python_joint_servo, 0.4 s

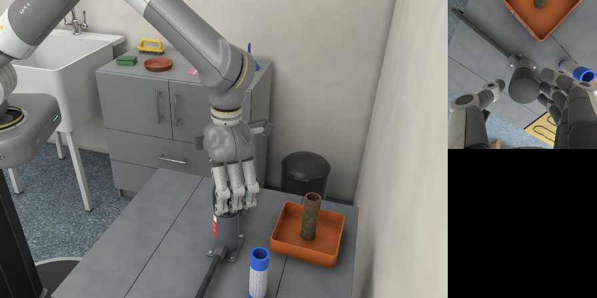R joints -5 42 -38 86 7 72 12, 637 -213 160, 0 0 -100, 32 -95 0, 70, tips 0 -47 176, 30 45 178, 0 46 178, -30 45 178. Torso joints 762. Camera 632 -916 696, 0 85 -52, 100 0 0
arm.servo_j([-0.087, 0.736, -0.656, 1.498, 0.131, 1.265, 0.217])
arm.gripper.move(0.070)
arm.move_thumb(0.000, -0.047, 0.176)
arm.move_index(0.030, 0.045, 0.178)
arm.move_middle(0.000, 0.046, 0.178)
arm.move_ring(-0.030, 0.045, 0.178)
torso.move(0.762)

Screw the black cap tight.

arm.servo_j([0.053, 0.676, -0.440, 1.507, -0.019, 1.207, -0.545])
arm.move_thumb(0.000, -0.048, 0.176)
arm.move_index(0.030, 0.046, 0.178)
arm.move_ring(-0.030, 0.046, 0.177)
